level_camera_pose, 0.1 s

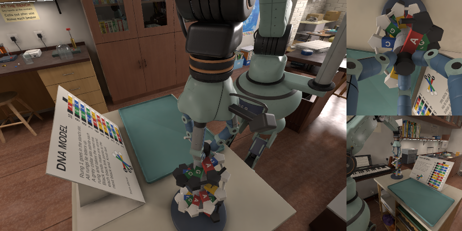R 48 246 225, 0 100 0, -99 0 -10, 23, tips 0 -19 146, 17 10 146, -17 10 147. Base. Camera 520, -3 60 80, 100 5 0
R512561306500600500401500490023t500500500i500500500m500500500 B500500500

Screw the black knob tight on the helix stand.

R512561306500600500407500536008t500509496i490495495m511492494
